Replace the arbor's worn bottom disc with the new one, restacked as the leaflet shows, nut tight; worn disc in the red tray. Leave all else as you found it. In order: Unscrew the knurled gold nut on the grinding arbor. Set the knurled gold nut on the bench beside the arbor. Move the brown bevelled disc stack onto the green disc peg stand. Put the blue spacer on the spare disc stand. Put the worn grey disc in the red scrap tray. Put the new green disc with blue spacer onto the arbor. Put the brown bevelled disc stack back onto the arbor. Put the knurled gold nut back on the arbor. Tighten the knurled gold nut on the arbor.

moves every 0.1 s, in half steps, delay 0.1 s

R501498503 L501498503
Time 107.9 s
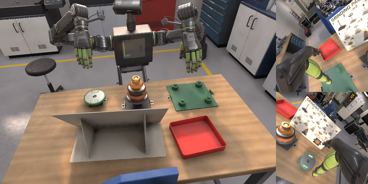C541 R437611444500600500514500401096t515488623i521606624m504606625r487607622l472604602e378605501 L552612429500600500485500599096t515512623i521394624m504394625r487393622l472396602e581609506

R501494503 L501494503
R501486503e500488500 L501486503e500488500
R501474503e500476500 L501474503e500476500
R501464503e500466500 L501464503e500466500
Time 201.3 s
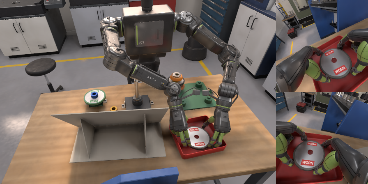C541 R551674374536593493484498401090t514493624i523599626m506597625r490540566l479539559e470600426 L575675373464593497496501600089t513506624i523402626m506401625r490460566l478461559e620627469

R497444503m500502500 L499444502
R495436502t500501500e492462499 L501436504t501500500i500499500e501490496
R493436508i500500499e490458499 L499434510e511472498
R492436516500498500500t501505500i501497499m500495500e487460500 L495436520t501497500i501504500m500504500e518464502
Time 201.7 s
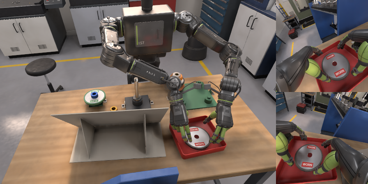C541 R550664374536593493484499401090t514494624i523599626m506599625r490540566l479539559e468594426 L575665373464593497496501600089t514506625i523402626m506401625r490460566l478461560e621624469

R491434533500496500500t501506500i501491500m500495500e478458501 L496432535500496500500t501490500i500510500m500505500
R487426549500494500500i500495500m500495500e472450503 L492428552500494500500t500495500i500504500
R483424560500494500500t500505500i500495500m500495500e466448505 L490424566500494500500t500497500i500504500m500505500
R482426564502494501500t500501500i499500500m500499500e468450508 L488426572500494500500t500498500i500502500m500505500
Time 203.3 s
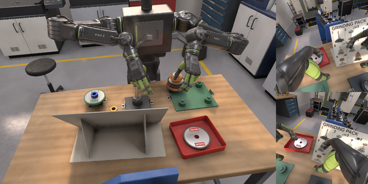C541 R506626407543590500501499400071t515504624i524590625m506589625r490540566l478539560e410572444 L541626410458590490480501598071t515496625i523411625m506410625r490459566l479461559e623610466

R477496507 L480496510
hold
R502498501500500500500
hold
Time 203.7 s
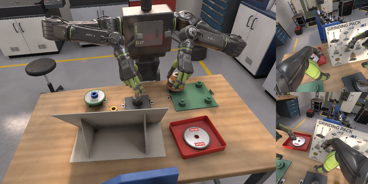C541 R499625408544590500502499400071t515504624i524590625m506589625r490540566l478539560e403574449 L535626412458590490479500598070t515496625i523411625m506410625r490459566l479461559e620610462

hold
hold
R501498503 L501498503
hold
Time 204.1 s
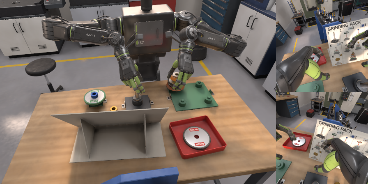C541 R499625408544590500502500400071t515504624i524590625m506589625r490540566l478539560e403574449 L536626412457590491479500598070t515496625i523411625m506410625r490459566l479461559e620610462

hold
hold
B498498500
B489491500
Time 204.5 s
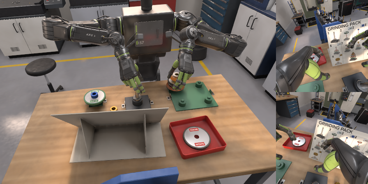C541 R499625408544590500502499400071t515504624i524590625m506589625r490540566l478539560e403574449 L536626412457590491479500598070t515496625i523411625m506410625r490459566l479461559e620610462

B477482501
B467473501
L487492514 B460467501
L491496507498500499500 B457464500
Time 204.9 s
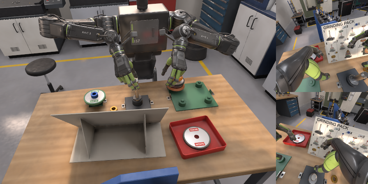C541 R491625417544590500502500400071t515504624i524590625m506589625r490540566l478539560e395574457 L527626422457590491479500598070t515496625i523411625m506410625r490459566l479461559e612610470

B460467501
L506502494 B467473501
B478482501
B490492500
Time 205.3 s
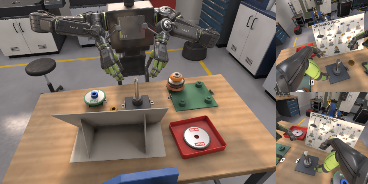C541 R474625433545589500502499400071t515504624i524590625m506589625r490540566l478539560e379574471 L510625437458590490479501598070t515496625i523411625m506410625r490459566l479461559e597610486

hold
R508500494
hold
hold
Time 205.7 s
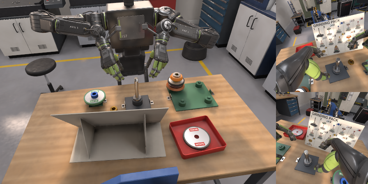C541 R475625432544590501502500400071t515504624i524590625m506589625r490540566l478539560e378573473 L512626436457590490478500598070t515496625i523411625m506410625r490459566l479461559e595611488

hold
hold
hold
hold
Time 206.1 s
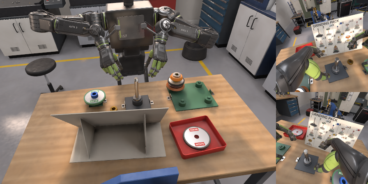C541 R474625433545590500502499400071t515504624i524590625m506589625r490540566l478539560e377574474 L510626438457590490479501598070t515496625i523411625m506410625r490459566l479461559e594610488

hold
R480498504 L482498502
R456496506 L458498505
R430496505 L432496506
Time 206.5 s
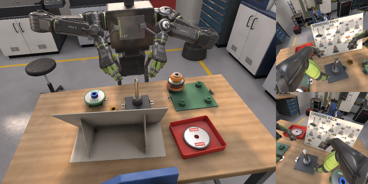C541 R471625433544590500502500400071t515504624i524590625m506589625r490540566l478539560e376574475 L508626437457590490479500598070t515496625i523411625m506410625r490459566l479461559e593610487

R414500504 L418498505
R403504504 L407504506
R401510504 L407510506e418500450
R404520507 L408520508e415504458
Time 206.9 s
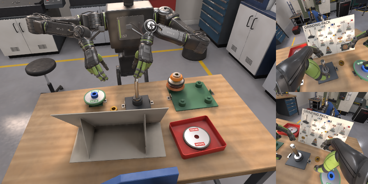C541 R452626433544590500502499400071t515504624i524590625m506589625r490540566l478539560e363581489 L490627438457590490479500598070t515496625i523411625m506410625r490459566l479461559e579611476

R410530509 L413530508e416512467
R415544508 L416544509501500503500e419522476
R419552508 L420554510e427528485
R425562510 L426564510
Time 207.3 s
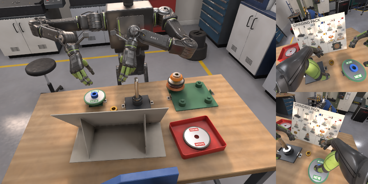C541 R432634435544590501502500400071t515504624i524590625m506589625r490540566l478539560e353592508 L471635439457590491478500598070t515496625i523411625m506410625r490459566l479461559e561613468

R431568510 L431568510
R437570510 L437570512
R444572510 L444572510
R463572508 L459572507e463532508
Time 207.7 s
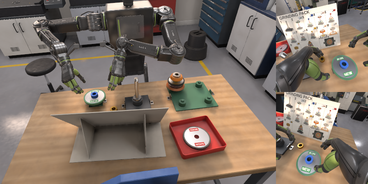C541 R417649436544590501502500400071t515504624i524590625m506589625r490540566l478539560e351599521 L456650441457590491479500598070t515496625i523411625m506410625r490459566l479461559e548621468

R481570506 L477570505e478528509
R497568503 L490566503e490530511
R506562502 L497562503e494530513
R506548502 L499550502
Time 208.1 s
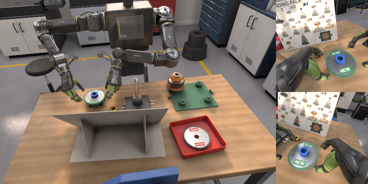C541 R413665437544590501502500400071t515504624i524590625m506589625r490540566l478539560e351599522 L450666441457590491479500598070t515496625i523411625m506410625r490459566l479461559e543628470

R503532503 L501534503
R501516503 L501516503
hold
hold
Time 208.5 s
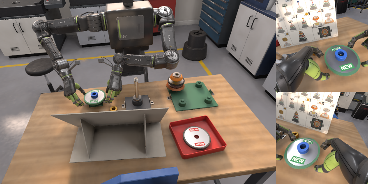C541 R414671437544590501502500400071t515504624i524590625m506589625r490540566l478539560e351599518 L450672441457590491479500598070t515496625i523411625m506410625r490459566l479461559e543633472

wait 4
R503498503
hold
hold
hold
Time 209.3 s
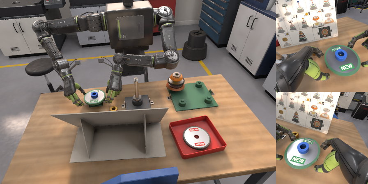C541 R414671437544590501502500400071t515504624i524590625m506589625r490540566l478539560e351599518 L450672441457590491479500598070t515496625i523411625m506410625r490459566l479461559e543633472

R514502503 L489500500
R524504504500502500500 L477502498498500499500
R526500505 L473500497
R524492504 L479492499
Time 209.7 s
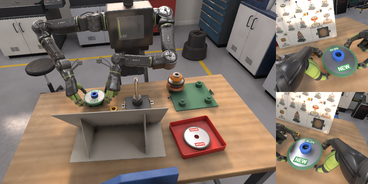C541 R417672437544590500501500400071t515504624i524590625m506589625r490540566l478539560e351599517 L447673441457590490479500598070t515496625i523411625m506410625r490459566l479461559e540633472

R518474504 L487474502
R514452503i501498500 L494452504t502500500e489474488
R518432504i502498500 L502430505t504500500i502501500
R525418502500498500500t505501501 L509418503t505500500e505454480
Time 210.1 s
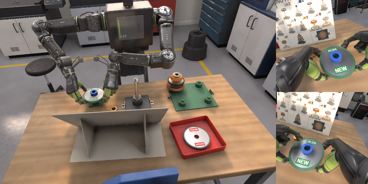C541 R418666437544590500501500400072t511503624i522591625m506589625r490540566l478539560e351598517 L445667440458590490478501598071t512496624i522410625m506410625r490459566l479461559e537631471

R540416501t506502501i503497501 L525416500i503502500e519436475
R554418498t507502501 L541418497t506499500e531436479
R565422495t508502501 L550420496t507499501e543450487
R569424496t505501500i501498500m500499500r500500499l500500499 L554422498i503503501e542460494
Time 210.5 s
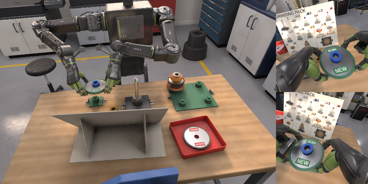C541 R426650436543590500501500400072t511503624i523591626m506589625r490540566l478539560e351597516 L453650439457590490478501597072t512496624i523409625m506410625r490459566l479461559e543619466

R569424496t504501500i501499500 L554424498500502500500t508499501e544462496
R571426497r500500498e517478438 L556428498i504504501e547464499
R577432497l501500499e524476430 L560432498t504499500i501502500r500500499e554468504
R582442497e533468423 L567440496t502499500i500501500l500499499e558474510
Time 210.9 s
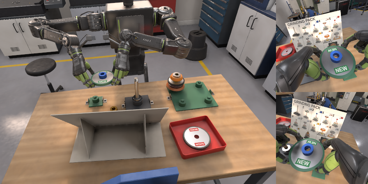C541 R439635435543590500500500400072t510502624i522591625m506589625r490540565l478539559e354592505 L465636438458590490478501597072t514497624i524409626m506410625r490459566l479461559e553611466

R589448495 L574450494r500500498e564478516
R593460494 L580462494e572482523
R597474494 L584474495
R597484494 L584482495
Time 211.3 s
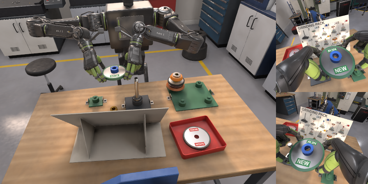C541 R456627432544590501501500400072t510502624i522591625m506589625r490540564l479539558e362585489 L482627436458590490478501598072t512496624i522408625m506410625r490459565l478461558e568607470

R597490494 L582488495e574514543
R593494494 L580496494
R577502497e566482443 L565506495
R559512499 L547514499
